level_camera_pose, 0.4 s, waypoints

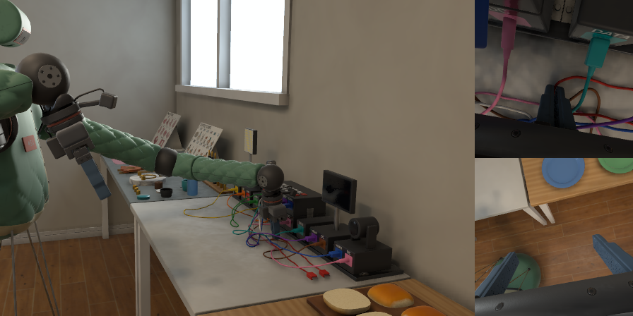R -249 197 837, 39 91 15, 36 0 -93, 110. L 141 524 1516, 12 99 11, 34 7 -94, 3. Base. Camera 549, 0 17 99, 100 -2 0
R438549459539591515536500407110 L535631629512599511534507406003 B500500500

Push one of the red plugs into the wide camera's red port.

L533593634516598506535500406000
